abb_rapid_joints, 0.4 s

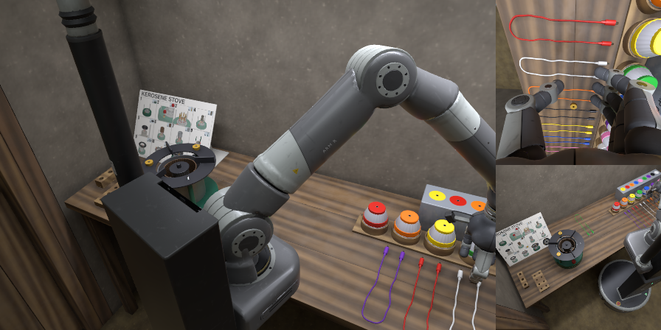R joints 22 45 -20 94 6 53 -81, 538 -347 942, 0 1 -100, 96 28 0, 52, tips 0 -39 176, 30 36 178, 0 36 178, -30 37 178. Torso joints 835. Base. Camera -282 -444 1764, 53 61 -58, 71 -70 -8
MoveAbsJ [22.0,44.7,-19.5,93.6,6.1,52.8,-80.7], vmax, fine, tool0;
g_MoveTo 52.0;
Set_thumb [0.0,-38.9,175.7];
Set_index [30.3,36.2,177.7];
Set_middle [0.0,36.4,178.0];
Set_ring [-30.3,36.6,178.2];
Set_torso [835.5];
Set_base [0.0,0.0,0.0];

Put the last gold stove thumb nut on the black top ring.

MoveAbsJ [33.3,55.2,-13.4,76.6,-0.5,57.9,-101.5], vmax, fine, tool0;
g_MoveTo 52.1;
Set_thumb [0.0,-39.0,175.6];
Set_index [30.3,36.3,177.7];
Set_middle [0.0,36.5,177.9];
Set_ring [-30.3,36.9,178.1];
